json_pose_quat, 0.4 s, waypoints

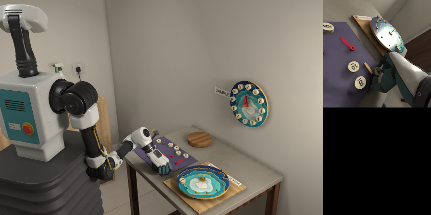R 361 -344 801, 0 0 -100, -24 -97 0, 22, tips 16 21 106, 17 72 108, 7 44 74, -10 40 66, -22 40 59. Base. Camera -821 -797 1729, 85 32 -41, 34 -94 -4
{"arm": {"position": [0.361, -0.344, 0.801], "rotation": [0.001, -0.993, 0.119, 0.002], "gripper": 0.022, "thumb": [0.016, 0.021, 0.106], "index": [0.017, 0.072, 0.108], "middle": [0.007, 0.044, 0.074], "ring": [-0.010, 0.040, 0.066], "little": [-0.022, 0.040, 0.059]}, "base": [0.000, 0.000, 0.000]}

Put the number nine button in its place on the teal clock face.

{"arm": {"position": [0.362, -0.343, 0.800], "rotation": [0.001, -0.993, 0.118, 0.002], "gripper": 0.013, "thumb": [0.017, 0.026, 0.106], "index": [0.017, 0.064, 0.108], "middle": [0.007, 0.044, 0.075], "little": [-0.021, 0.040, 0.059]}}
